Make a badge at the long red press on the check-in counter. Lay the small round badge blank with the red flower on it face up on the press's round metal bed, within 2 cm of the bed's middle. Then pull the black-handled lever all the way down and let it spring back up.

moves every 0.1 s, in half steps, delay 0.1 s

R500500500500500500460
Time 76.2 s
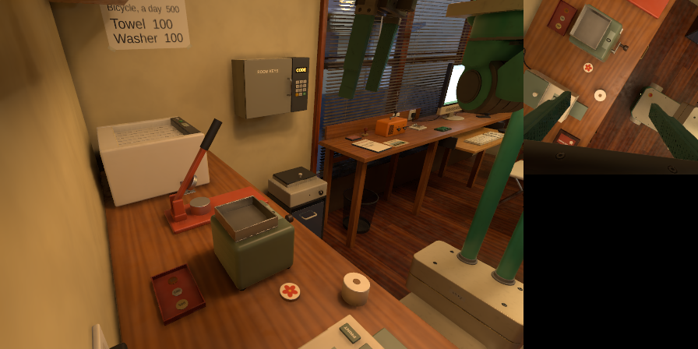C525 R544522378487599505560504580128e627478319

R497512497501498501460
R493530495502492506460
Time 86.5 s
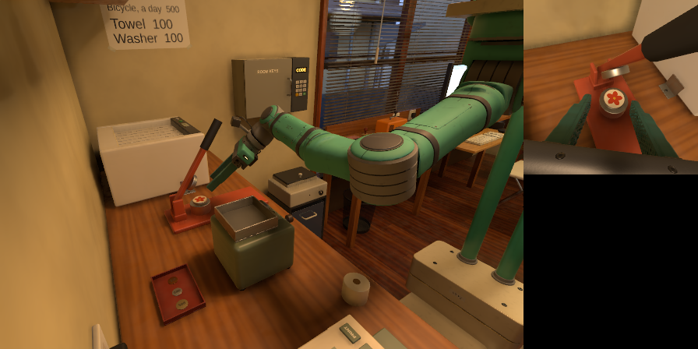C525 R458595443429571496493499600063e547545358

R532424488501472492500
R526438490501478492500
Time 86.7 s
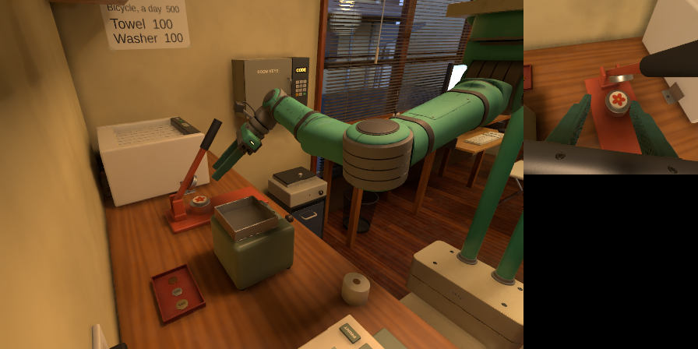C525 R461588441431572490485499599063e546543358

R519454491500484494500
R512472495500490497500
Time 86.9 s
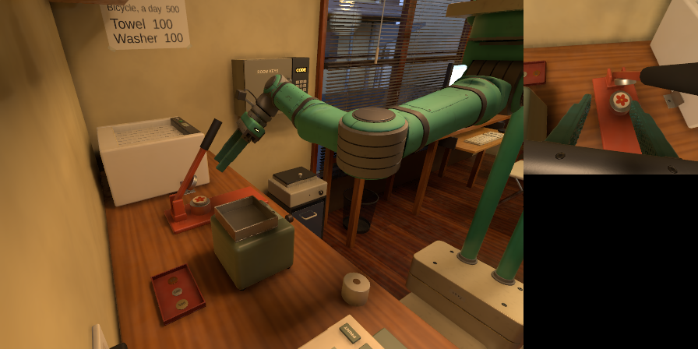C525 R465581440435574485476499597063e544539361

R504488499499494499500
R500496500
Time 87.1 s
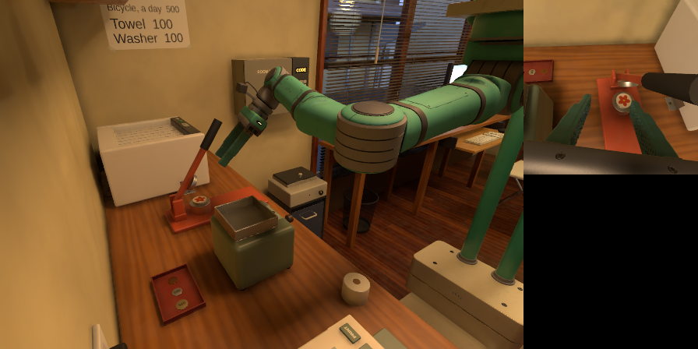C525 R466577440436575482472500596063e543537362

hold
hold
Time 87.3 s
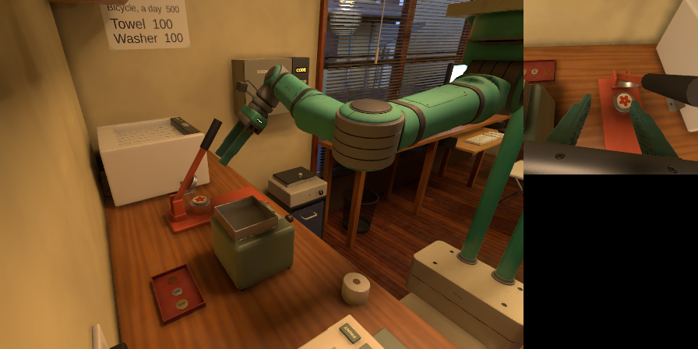C525 R466577440436575481472500596063e543536362

R495480497500496500460e494468502
R490458495500490500460e490436509
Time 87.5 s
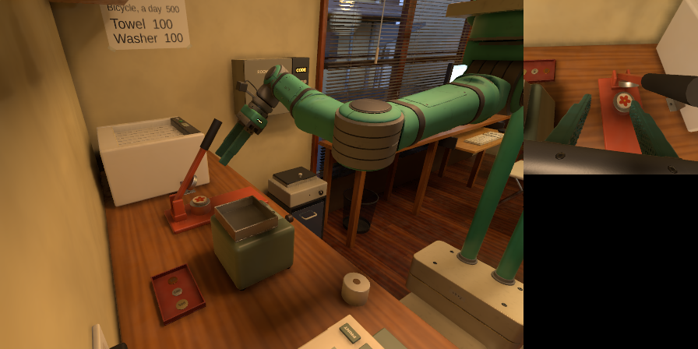C525 R466577440437575481471500596063e542534363

R485434492501484499460e486426518
R482420492501480499475e486410526
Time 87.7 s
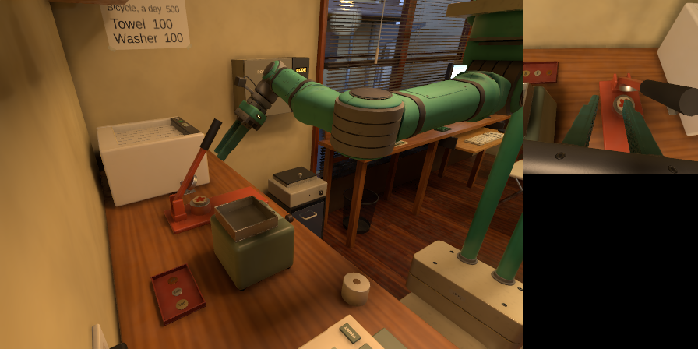C525 R465571439437575478467500594015e541526364

R478412496501478499500e486388539
R473412508499478499500e485394553
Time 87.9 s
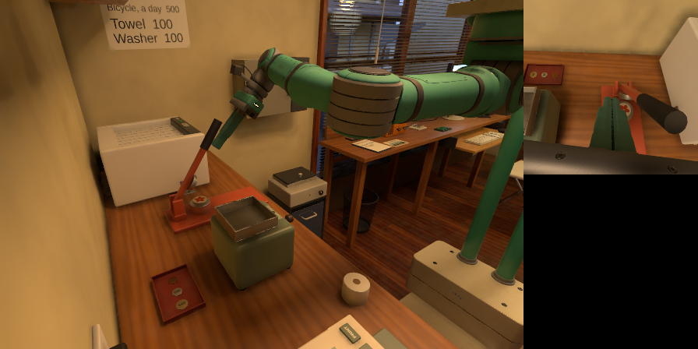C525 R462562438440575473459500591000e539514368

R465430533499484501500e479432570
R463454554500490503500
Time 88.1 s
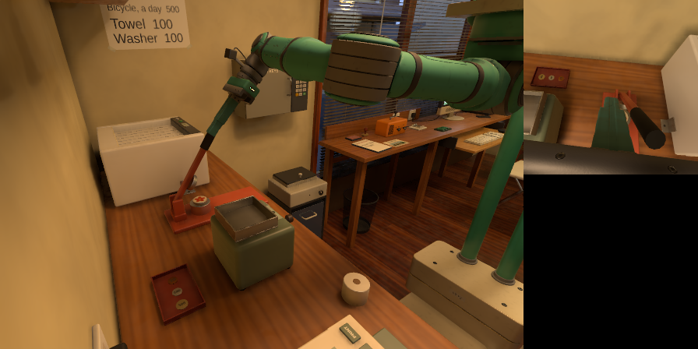C525 R459553440442575468452500588000e537506375

R471480555
R483498547499498501500
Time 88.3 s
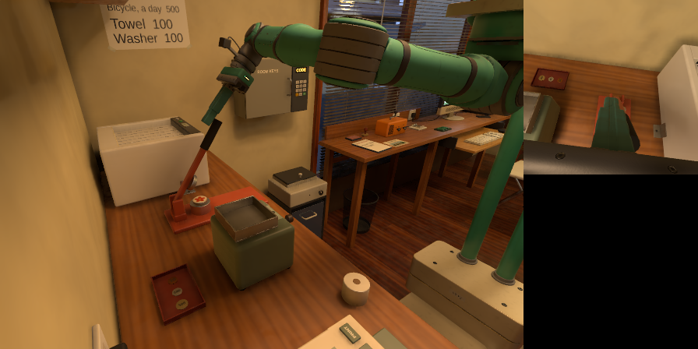C525 R455549446443575467449500586000e535504383

R501518534
R517534525
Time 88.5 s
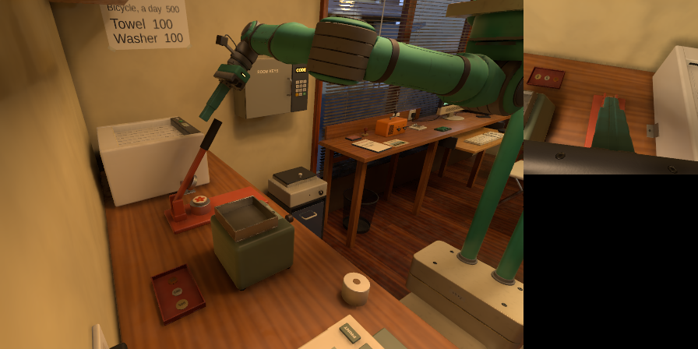C525 R454550451443575466449500586000e533505387

R533540522500500503500e500494506
R546544528498500504500e499486508
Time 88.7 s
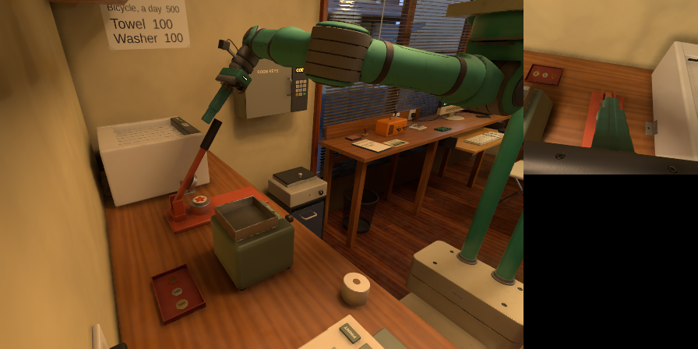C525 R457554453443575466449500586000e533505388

R557556535e495500515
R563570538497500503500e494496524
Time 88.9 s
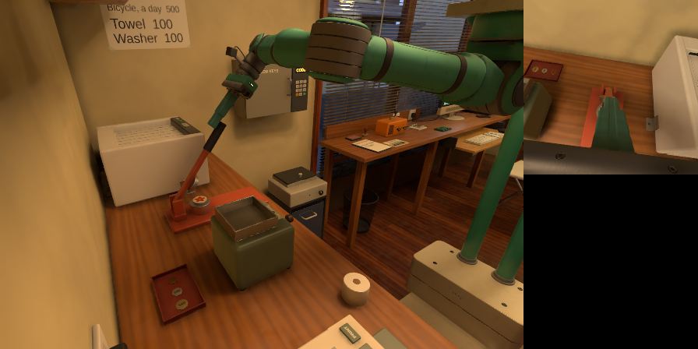C525 R462558456441573465449500586000e533504389

R562578536497500503500e491504529
R556582533499500501500e490522531
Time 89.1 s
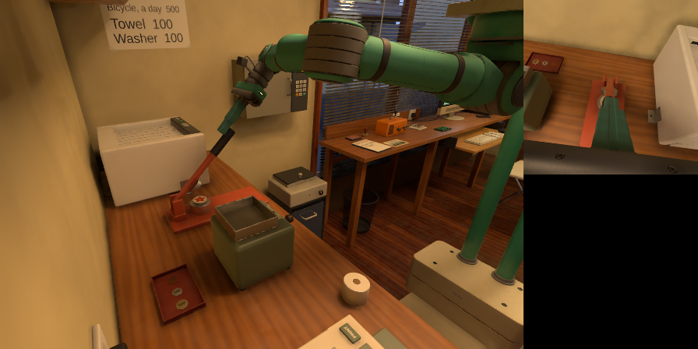C525 R468566460440571464449500586000e532504393

R551590530499500501500e489514536
R545596527499500501500e489520539
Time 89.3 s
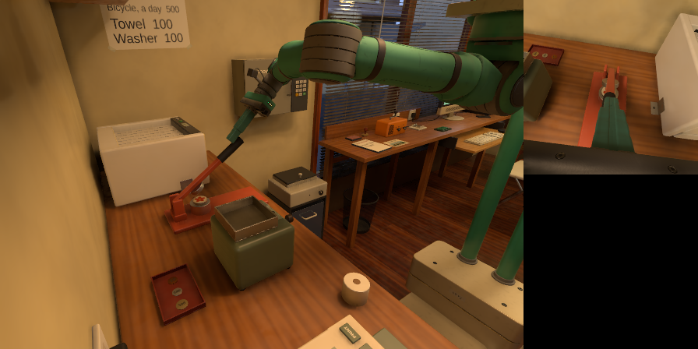C525 R474574463439570464449500586000e531506397

R538596522499500501500e488540535
R532592517499500501500
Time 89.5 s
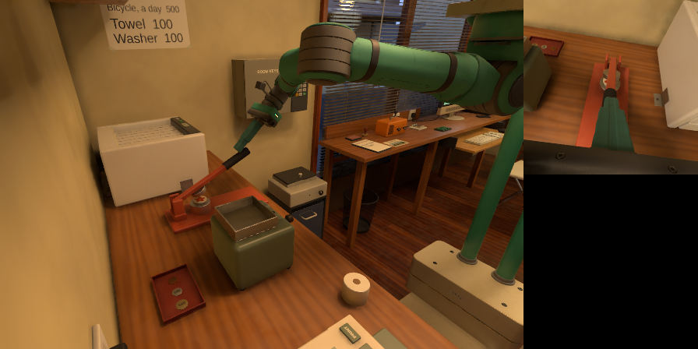C525 R478584466437569463449500586000e530509401

R522582513
R516572509500500500500
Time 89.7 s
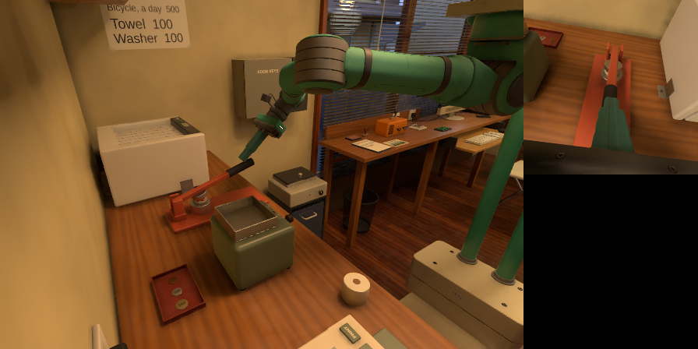C525 R481593468436567462449500586000e528515403

R511558506
R508546503
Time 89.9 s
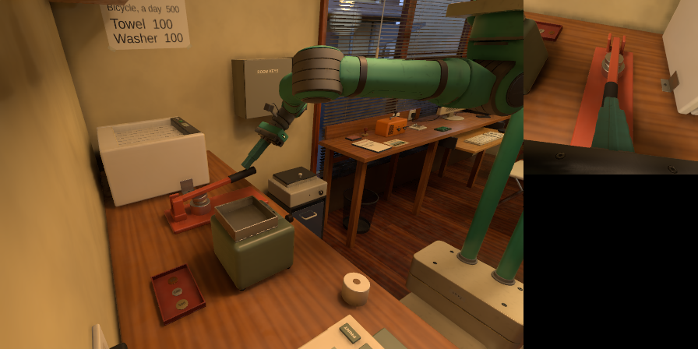C525 R482599468436566462449500586000e528518405

R505534503
hold
